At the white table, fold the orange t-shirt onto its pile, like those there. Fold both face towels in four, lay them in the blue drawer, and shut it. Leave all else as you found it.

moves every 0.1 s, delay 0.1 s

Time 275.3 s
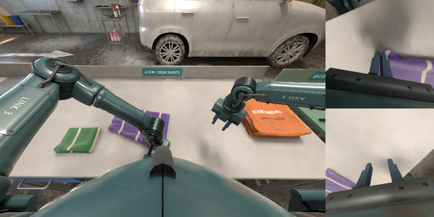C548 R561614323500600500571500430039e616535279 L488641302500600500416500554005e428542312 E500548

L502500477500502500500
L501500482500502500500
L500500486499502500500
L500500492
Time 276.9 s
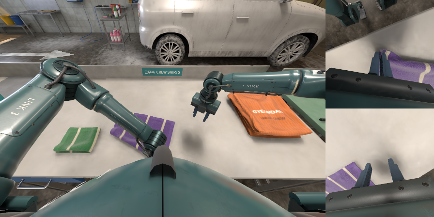C548 R540618338500600499584499445042e600537297 L489640290500600500418500557005e431543312 E500548

R467511515500490500500
R466512513500490500500e468507517
R467513511501491500500e468507515
R467516509501492500500e469510512
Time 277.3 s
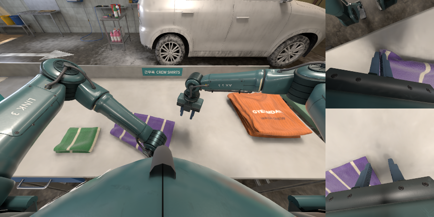C548 R527622344500600499590499457042e585541305 L489640290500600500418500557005e431543312 E500548

R467518508500492501500e468512511
R469519506500493501500e470514508
R473518504500494500500
R478515503501495500500
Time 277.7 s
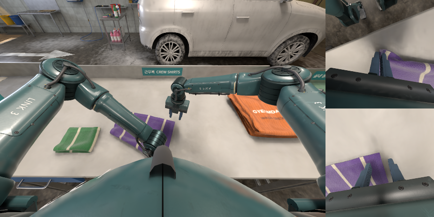C548 R512631347500600499595500469042e572546310 L489640290500600500418500557005e431543312 E500548

R484512501501496500500
R491506501
hold
hold
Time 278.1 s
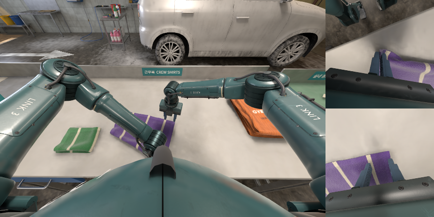C548 R506635348500600500596500473042e564550311 L489640290500600500418500557005e431543312 E500548

hold
R501506500
R501512501
R500517501
R499517501
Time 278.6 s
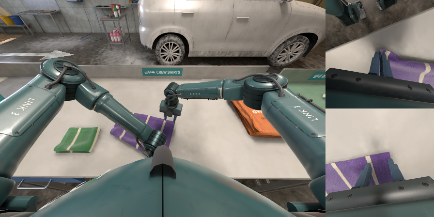C548 R506638348500600500596500473042e563551311 L489640290500600500418500557005e431543312 E500548

R500514500
R500509500
R500506500
R500503500
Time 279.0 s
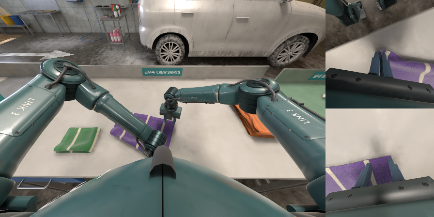C548 R506644348500600500596500473042e562555311 L489640290500600500418500557005e431543312 E500548

hold
hold
R500502500
R500503500
R500503500
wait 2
R500503500500500500490
R500503500500500500490
